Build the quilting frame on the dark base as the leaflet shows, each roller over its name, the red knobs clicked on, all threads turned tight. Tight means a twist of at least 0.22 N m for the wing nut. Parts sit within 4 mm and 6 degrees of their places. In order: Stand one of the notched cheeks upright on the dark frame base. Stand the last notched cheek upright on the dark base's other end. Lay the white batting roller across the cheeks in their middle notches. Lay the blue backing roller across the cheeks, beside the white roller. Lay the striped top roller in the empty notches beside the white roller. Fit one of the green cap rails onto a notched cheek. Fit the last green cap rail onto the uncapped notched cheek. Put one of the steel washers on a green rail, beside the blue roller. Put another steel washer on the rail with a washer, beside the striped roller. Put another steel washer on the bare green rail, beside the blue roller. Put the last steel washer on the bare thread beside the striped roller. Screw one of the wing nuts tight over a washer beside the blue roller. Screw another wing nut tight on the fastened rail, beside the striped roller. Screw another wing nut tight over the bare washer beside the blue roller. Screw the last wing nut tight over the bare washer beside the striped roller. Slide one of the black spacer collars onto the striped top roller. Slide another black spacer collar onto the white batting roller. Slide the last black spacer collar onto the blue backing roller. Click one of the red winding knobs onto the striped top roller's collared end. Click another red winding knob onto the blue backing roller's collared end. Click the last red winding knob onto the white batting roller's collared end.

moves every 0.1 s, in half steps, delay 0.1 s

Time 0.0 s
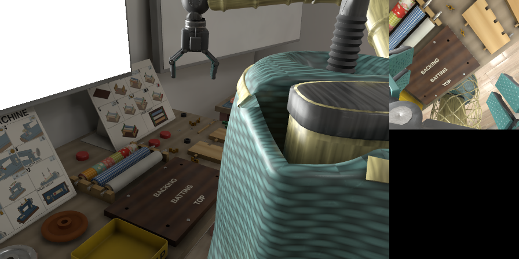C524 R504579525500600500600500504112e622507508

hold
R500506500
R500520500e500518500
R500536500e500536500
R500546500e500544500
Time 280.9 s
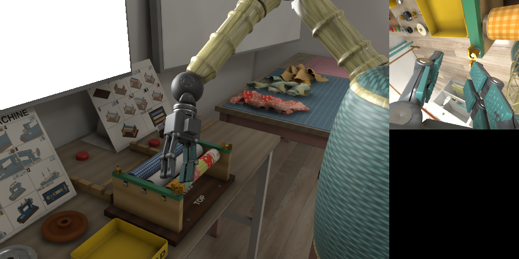C524 R496616438494574433576546545044e573505543

R499500502521458528493e494486478
R500500500521458528500
R501500498520458530500
R500500500520458530503
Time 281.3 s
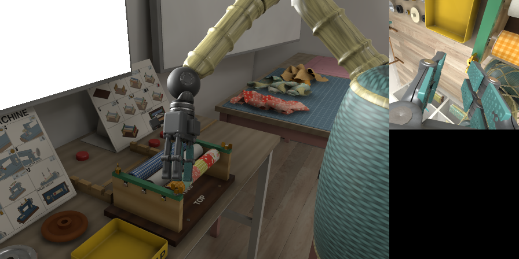C524 R496616439497582443545552573036e572502538

R500498500520458530500
R500500500520456530500
R500500500521458528500
R500500500519458527500
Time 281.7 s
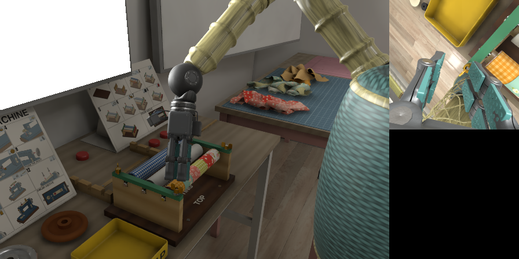C524 R496616439494589455507545589040e573497532

R500500500518456529497
R499500502517454526500
R500500500515452522500
R499502497512450519500
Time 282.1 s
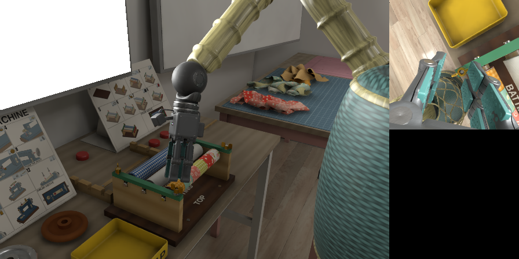C524 R496616439491593464466531589037e573496529

R500502500511450513500e483532525
R500502500508448510500
R500504500508446510500
R500504500508446510500
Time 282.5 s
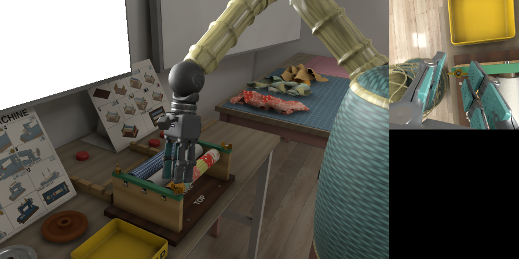C524 R495616439496595468431521570037e569503535

R501502498508446507500
R500504500508446507500
R500504500509446508500
R500504500509446508500e479530508
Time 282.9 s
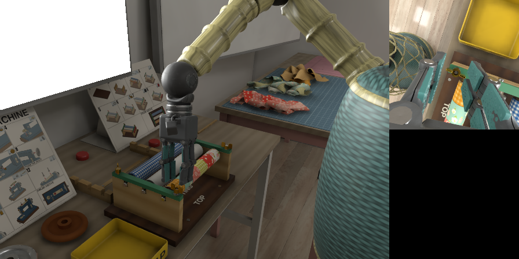C524 R496617439502596473410514541037e565509537

R501502498507446508500
R499504502507446508500
R500504500509446508500
R501504498509448508500e481518496
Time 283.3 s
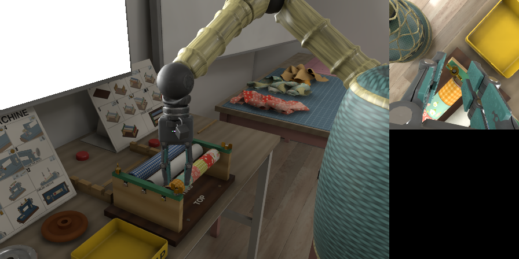C524 R496618439506598480400506501037e561515539

R501504498508446510500
R499504502508446510500
R500502500509446508500e486516496
R501502498509446508500
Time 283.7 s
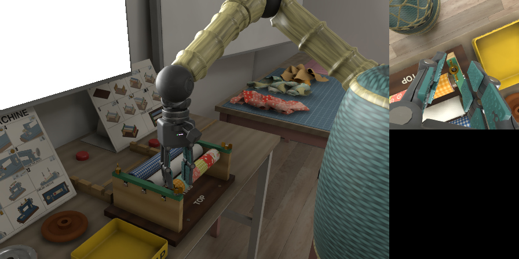C524 R496619439505599490410500456037e556520538

R499504502509446508500
R499502502507448508500e490510497
R499502497507452508500
R500504500506462506500e494508499
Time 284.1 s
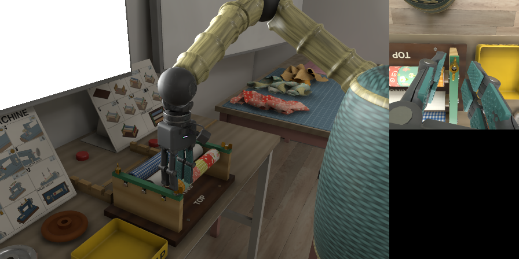C524 R495619439502600497435499424037e554522537

R500502500505472503500
R500500500503484502500
hold
hold
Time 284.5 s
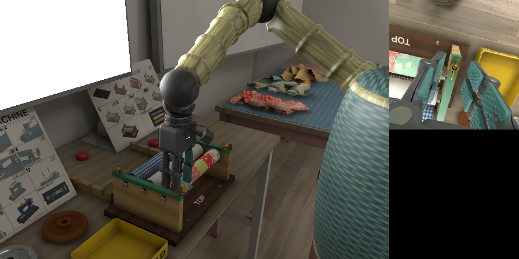C524 R495619439500600500446500416037e554522536

hold
R501512498500502500494
R501520498500504500490
R501524498500504500500e493512500
